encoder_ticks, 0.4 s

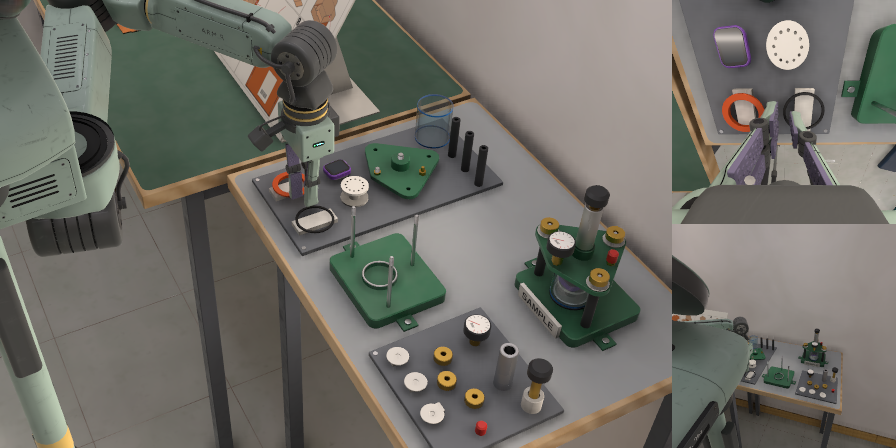R joints -72 106 77 131 -110 -89 -57, 573 18 46, 0 0 -100, -7 -100 0, 14. Torso joints 590. Base. Camera 64 -927 1005, 37 62 -69, 86 -50 1
1231,3252,2929,3537,797,1039,1402,14,590,0,0,2048

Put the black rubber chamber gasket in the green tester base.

1237,3235,2965,3550,833,1057,1391,14,590,0,0,2048
